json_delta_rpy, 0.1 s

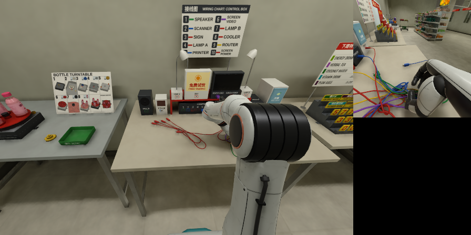R 619 -237 41, 44 -26 -86, -51 -86 0, 6, tips 24 48 154, 25 88 157, 9 62 106, -14 57 94, -30 56 84. Base. Head -3 37. Camera 28 152 622, 80 -4 -60, -5 -100 0

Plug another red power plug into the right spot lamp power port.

{"arm": {"position": {"x": 1.4, "y": -0.7, "z": -2.1}, "rotation": {"roll": 0.0, "pitch": 0.0, "yaw": -3.7}}}
